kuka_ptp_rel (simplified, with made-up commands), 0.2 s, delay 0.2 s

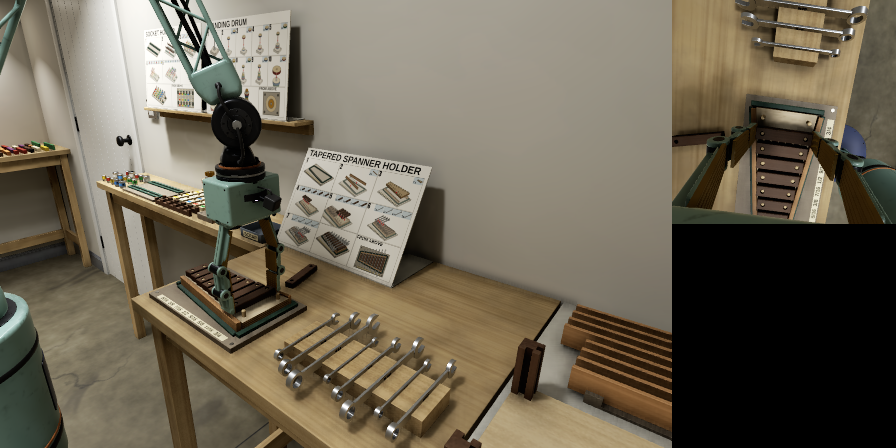R joints 35 24 134 0 22 -125, 462 -298 60, 0 0 -100, -100 0 0, 103. Torso joints 86. Base. Camera 12 -930 481, 70 62 -34, 66 -75 -1

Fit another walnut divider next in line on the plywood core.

PTP_REL {A1 -0.03, A2 0.01, A3 0.00, A4 -0.14, A5 -0.02, A6 0.16}
GRIP(113.5)
